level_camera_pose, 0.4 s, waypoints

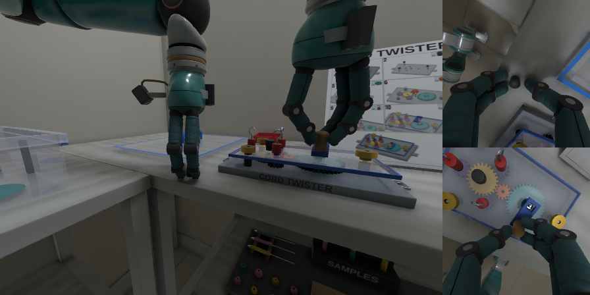R 145 27 231, 11 98 16, 99 -12 6, 9, tips 0 -13 145, 12 14 147, -12 12 146. L -53 87 261, -1 100 -1, 1 1 100, 22, tips 0 20 146, 12 -19 147, -12 -19 147. Base. Head 28 12. Camera 104, 0 21 98, 100 0 0
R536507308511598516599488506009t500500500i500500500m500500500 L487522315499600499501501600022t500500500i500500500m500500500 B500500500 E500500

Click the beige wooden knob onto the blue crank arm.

R537505308502600505599497516000t500510496i500492497m500495498 L487522315499600499501501600024t500502501
